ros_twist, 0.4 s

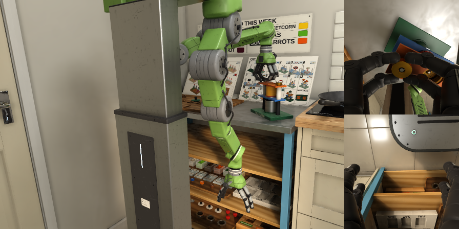R 211 -181 514, 0 0 -100, 0 100 0, 126, tips 18 -74 147, 18 74 147, -18 74 147, -18 -74 147. L 571 -163 1024, 0 -1 -100, -21 -98 1, 6, tips 19 11 131, 18 -10 131, -18 -11 131, -18 10 131. Base. Camera -815 -719 1247, 73 63 -25, 64 -76 -6

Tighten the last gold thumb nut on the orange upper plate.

right_twist: {linear: {x: 0.000, y: 0.000, z: 0.000}, angular: {x: 0.00, y: 0.00, z: 0.00}}
right_gripper: {position: 0.126}
right_thumb: {thumb_x: 0.000, thumb_y: 0.000, thumb_z: 0.000}
right_index: {index_x: 0.000, index_y: 0.000, index_z: 0.000}
right_middle: {middle_x: 0.000, middle_y: 0.000, middle_z: 0.000}
right_ring: {ring_x: 0.000, ring_y: 0.000, ring_z: 0.000}
left_twist: {linear: {x: 0.000, y: 0.000, z: 0.000}, angular: {x: 0.00, y: 0.01, z: 0.08}}
left_gripper: {position: 0.000}
left_thumb: {thumb_x: 0.000, thumb_y: -0.006, thumb_z: -0.005}
left_index: {index_x: 0.000, index_y: 0.012, index_z: -0.009}
left_middle: {middle_x: 0.000, middle_y: 0.017, middle_z: -0.011}
left_ring: {ring_x: 0.000, ring_y: -0.020, ring_z: -0.011}
cmd_vel: {linear: {x: 0.000, y: 0.000}, angular: {z: 0.000}}
